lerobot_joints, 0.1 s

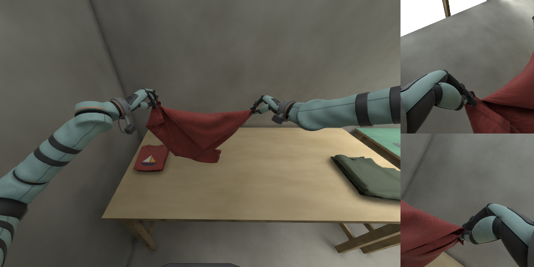R joints 131 73 -141 112 144 26 -12, 568 -204 426, 47 46 -75, 83 6 56, 0, tips 11 36 105, 18 40 105, 3 42 106. L joints 44 56 -19 115 55 -46 41, 562 167 457, 65 -39 -65, -56 33 -76, 0, tips 9 -49 98, 16 -30 100, 3 -56 104. Torso joints 339. Base. Head 0 36. Camera 100 0 683, 78 0 -62, 0 -100 0
{"right_j1.pos": 130.6, "right_j2.pos": 73.1, "right_j3.pos": -141.4, "right_j4.pos": 112.0, "right_j5.pos": 143.6, "right_j6.pos": 26.0, "right_j7.pos": -11.7, "right_grip.pos": 0, "right_thumb_x.pos": 10.9, "right_thumb_y.pos": 35.8, "right_thumb_z.pos": 104.7, "right_index_x.pos": 17.8, "right_index_y.pos": 39.7, "right_index_z.pos": 104.7, "right_middle_x.pos": 2.8, "right_middle_y.pos": 41.6, "right_middle_z.pos": 105.6, "left_j1.pos": 44.1, "left_j2.pos": 55.5, "left_j3.pos": -19.3, "left_j4.pos": 114.6, "left_j5.pos": 55.2, "left_j6.pos": -45.6, "left_j7.pos": 41.4, "left_grip.pos": 0, "left_thumb_x.pos": 9.0, "left_thumb_y.pos": -48.7, "left_thumb_z.pos": 98.4, "left_index_x.pos": 16.4, "left_index_y.pos": -30.0, "left_index_z.pos": 99.9, "left_middle_x.pos": 3.3, "left_middle_y.pos": -56.3, "left_middle_z.pos": 104.2, "t1.pos": 338.7, "forward.pos": 0.0, "left.pos": 0.0, "turn_left.pos": 0.0, "pan.pos": 0.0, "tilt.pos": 35.9}

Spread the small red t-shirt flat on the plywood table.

{"right_j1.pos": 133.9, "right_j2.pos": 73.3, "right_j3.pos": -143.4, "right_j4.pos": 112.1, "right_j5.pos": 144.4, "right_j6.pos": 25.6, "right_j7.pos": -13.7, "right_grip.pos": 0, "right_thumb_x.pos": 18.2, "right_thumb_y.pos": 71.2, "right_thumb_z.pos": 83.3, "right_index_x.pos": 14.8, "right_index_y.pos": 17.1, "right_index_z.pos": 91.4, "right_middle_x.pos": 4.0, "right_middle_y.pos": 29.2, "right_middle_z.pos": 98.2, "left_j1.pos": 43.0, "left_j2.pos": 56.6, "left_j3.pos": -20.0, "left_j4.pos": 114.0, "left_j5.pos": 56.2, "left_j6.pos": -44.3, "left_j7.pos": 39.8, "left_grip.pos": 0, "left_thumb_x.pos": 16.5, "left_thumb_y.pos": -66.8, "left_thumb_z.pos": 86.5, "left_index_x.pos": 14.2, "left_index_y.pos": -16.8, "left_index_z.pos": 90.7, "left_middle_x.pos": 4.1, "left_middle_y.pos": -49.5, "left_middle_z.pos": 101.6, "t1.pos": 338.6, "forward.pos": -0.1, "left.pos": 0.2, "turn_left.pos": 0.0, "pan.pos": 0.0, "tilt.pos": 35.9}
